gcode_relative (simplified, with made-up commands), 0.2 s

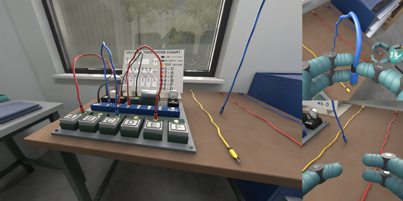R 426 -438 167, 82 31 -47, 35 -94 -2, 25, tips 0 -22 129, 12 20 130, -12 20 130. L 490 -234 456, 25 -66 -71, -84 -51 18, 2, tips 0 12 130, 12 -6 132, -12 -8 130. Base. Head 0 23. Camera 201 0 251, 92 0 -39, 0 -100 0

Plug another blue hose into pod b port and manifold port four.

T1 G91 G1 X0.0 Y0.0 Z0.0 A0.0 B0.0 C0.0 S25.6
T2 G91 G1 X-0.8 Y0.2 Z0.9 A0.0 B0.0 C0.0 S0.0
